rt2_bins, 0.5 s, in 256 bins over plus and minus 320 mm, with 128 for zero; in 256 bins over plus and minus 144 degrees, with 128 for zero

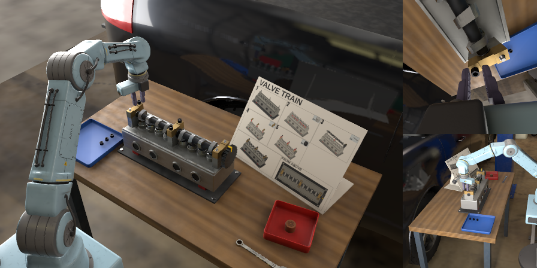R 633 198 192, 1 -1 -100, -95 32 -1, 21. Base. Camera -224 -666 1030, 63 44 -64, 57 -82 0

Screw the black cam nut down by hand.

0 127 132 128 128 128 182 180 128 128 128
